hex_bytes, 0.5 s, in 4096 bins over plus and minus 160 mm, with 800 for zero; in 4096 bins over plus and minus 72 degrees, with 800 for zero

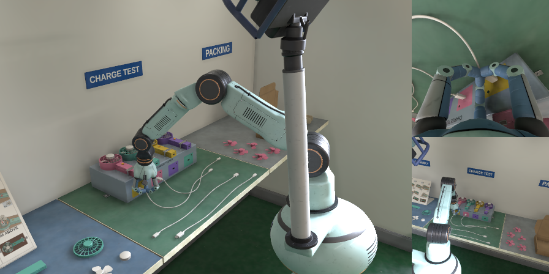R -250 757 1245, -6 99 15, -92 -12 37, 0, tips 0 -6 133, 7 3 133, -5 2 133. Base. Camera 796, 0 38 92, 100 1 0

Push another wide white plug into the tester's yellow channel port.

8167AC7F3800800800D3A800800800800800800800800800800800800
